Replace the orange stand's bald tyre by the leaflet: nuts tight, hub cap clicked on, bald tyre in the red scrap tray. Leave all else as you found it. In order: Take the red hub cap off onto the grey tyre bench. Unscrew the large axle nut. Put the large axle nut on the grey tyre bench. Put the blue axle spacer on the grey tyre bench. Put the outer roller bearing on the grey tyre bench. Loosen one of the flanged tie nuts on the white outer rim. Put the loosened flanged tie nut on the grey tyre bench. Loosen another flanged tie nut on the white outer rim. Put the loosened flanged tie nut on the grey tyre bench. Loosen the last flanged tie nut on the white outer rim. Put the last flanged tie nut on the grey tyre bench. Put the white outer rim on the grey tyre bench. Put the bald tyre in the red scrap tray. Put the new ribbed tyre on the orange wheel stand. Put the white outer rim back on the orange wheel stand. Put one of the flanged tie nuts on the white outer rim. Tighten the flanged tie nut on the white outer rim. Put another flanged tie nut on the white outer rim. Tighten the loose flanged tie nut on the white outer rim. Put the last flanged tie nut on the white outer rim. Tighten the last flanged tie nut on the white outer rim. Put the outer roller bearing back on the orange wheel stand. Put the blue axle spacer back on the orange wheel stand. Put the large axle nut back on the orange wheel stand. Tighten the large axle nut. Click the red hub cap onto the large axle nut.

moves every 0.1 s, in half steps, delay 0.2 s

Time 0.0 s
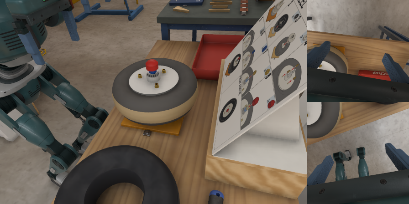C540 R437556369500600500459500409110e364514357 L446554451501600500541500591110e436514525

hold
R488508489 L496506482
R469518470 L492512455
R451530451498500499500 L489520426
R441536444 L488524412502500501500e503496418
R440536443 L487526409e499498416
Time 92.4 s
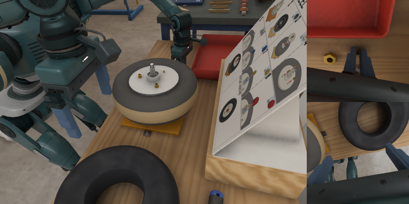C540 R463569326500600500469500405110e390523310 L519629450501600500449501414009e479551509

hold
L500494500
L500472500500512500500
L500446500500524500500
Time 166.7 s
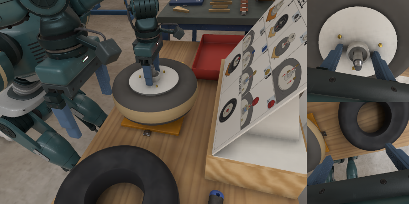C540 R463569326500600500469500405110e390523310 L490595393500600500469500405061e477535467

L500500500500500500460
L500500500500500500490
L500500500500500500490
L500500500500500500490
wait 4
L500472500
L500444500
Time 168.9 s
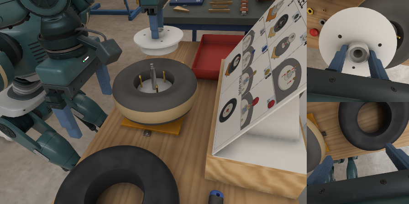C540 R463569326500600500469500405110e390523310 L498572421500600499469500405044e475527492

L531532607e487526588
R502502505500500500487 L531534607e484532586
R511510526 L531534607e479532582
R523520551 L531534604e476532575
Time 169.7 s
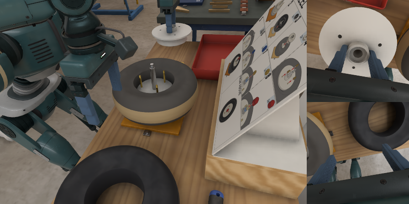C540 R468573338500600500469500405097e395521313 L510587463500600500469500405044e468538523

R540534582 L529544599
R538532579e554494542 L526556591
R532528571 L520574569
R528526562 L513586543
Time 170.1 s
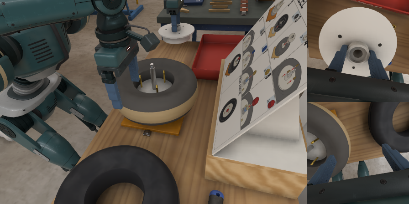C540 R477581357499600500469499405097e411520322 L517598487500600500469500405044e461548537

R523528546 L506582519
R515528531 L502570505e502514501
R508516515 L498552499e503510499
L498536499e504506497
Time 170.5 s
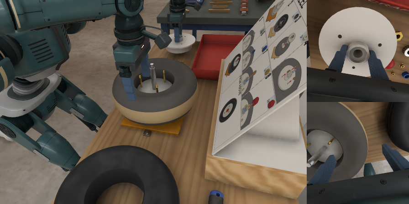C540 R482587368500600500469500405097e418521329 L519615493500600500469500405044e460553539

L500516500
hold
L500500500
hold
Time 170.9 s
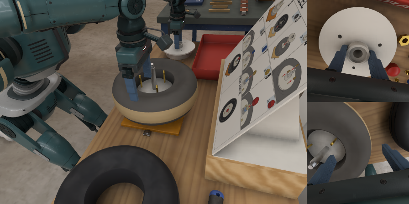C540 R482587368500600500469500405097e419521329 L519620493500600500469500405044e460554539

L500504500500500500518
hold
hold
hold
L500494500
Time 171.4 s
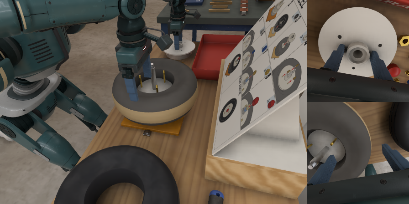C540 R482587368500600500469500405097e419521329 L519621493500600500469500405059e460554538

L500466500
L499432497
L496406486
L492400473
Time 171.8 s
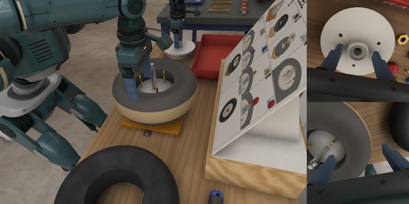C540 R482587368500600500469500405097e419521329 L519616493500600500469500405062e460554539

L484414444
L477438420500500500535e522464467
L472460404e530466457
L471474396e533470450
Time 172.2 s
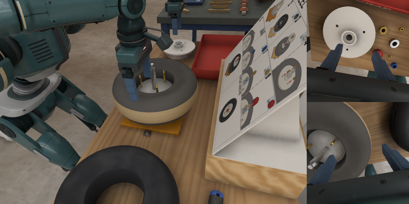C540 R482587368500600500469500405097e419521329 L516596482501600500469500405065e462546535

L470482394e535472442
R500502500 L469484391
L469482393
L469484393
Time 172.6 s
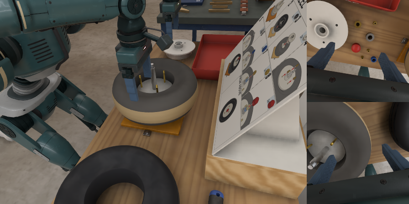C540 R482587368500600500469500405097e419521329 L511592463501600500469500405096e467542527

L470484394
L470484394
L470482394e519474413
R500504500 L471488396e514476410
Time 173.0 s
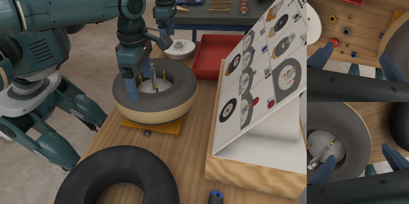C540 R482587368500600500469500405097e419521329 L504588438501600500469500405097e475536507

R500526500 L475514410
R499552502 L481544429
R499566502e514520496 L489564460
R501562503e513518498 L496568486
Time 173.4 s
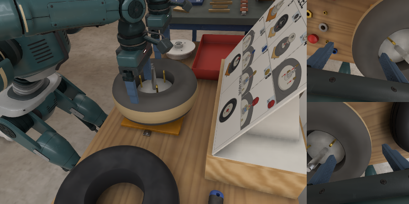C540 R482591368500600500469500405097e419522329 L499589420501600500469500405097e477533494

R500552504e512516499 L500562500
R499542502e510516498 L501550503500500500500
R500526500e505510498 L502528501
Re501502498 L500510500
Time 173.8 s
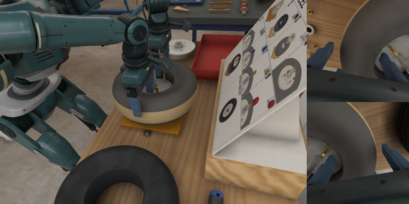C540 R482603369500600500469500405097e422526328 L498602417501600500469500405097e480538489

hold
R500500500500500500460 L500500500500500500460
R500500500500500500460 L500500500500500500460
R500500500500500500460 L500500500500500500460
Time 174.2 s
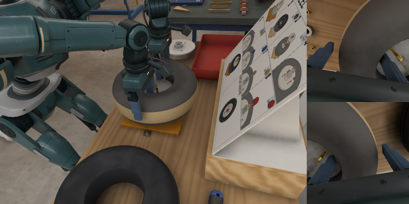C540 R482605369500600500469500405097e423527328 L498604417501600500469500405096e481540489

R500498500500500500460 L500498500500500500460
R501498503502500501460 L500498500500500500490
R500498504503500499490 L500498500500500500490
R500498504503500499490 L500498500500500500490
